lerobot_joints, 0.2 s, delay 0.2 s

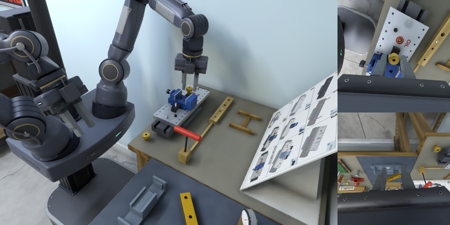R joints -57 -23 -15 126 -40 68 44, 315 -172 160, 49 5 -87, -11 99 0, 30. L joints 24 10 36 100 -27 78 128, 404 240 109, 0 1 -100, 95 32 0, 30. Torso joints 406. Base. Camera 729 -433 547, -42 68 -60, 84 54 2
{"right_j1.pos": -57.4, "right_j2.pos": -22.5, "right_j3.pos": -14.9, "right_j4.pos": 126.1, "right_j5.pos": -40.2, "right_j6.pos": 68.2, "right_j7.pos": 44.3, "right_grip.pos": 27, "left_j1.pos": 23.7, "left_j2.pos": 10.5, "left_j3.pos": 35.9, "left_j4.pos": 100.0, "left_j5.pos": -26.8, "left_j6.pos": 77.6, "left_j7.pos": 128.0, "left_grip.pos": 27, "t1.pos": 406.5, "forward.pos": 0.0, "left.pos": 0.0, "turn_left.pos": 0.0}

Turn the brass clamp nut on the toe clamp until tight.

{"right_j1.pos": -57.4, "right_j2.pos": -22.5, "right_j3.pos": -14.9, "right_j4.pos": 126.1, "right_j5.pos": -40.2, "right_j6.pos": 68.2, "right_j7.pos": 44.3, "right_grip.pos": 27, "left_j1.pos": 19.1, "left_j2.pos": 10.1, "left_j3.pos": 30.5, "left_j4.pos": 100.0, "left_j5.pos": -25.8, "left_j6.pos": 77.2, "left_j7.pos": 165.9, "left_grip.pos": 0, "t1.pos": 406.5, "forward.pos": -0.2, "left.pos": 0.0, "turn_left.pos": 0.0}
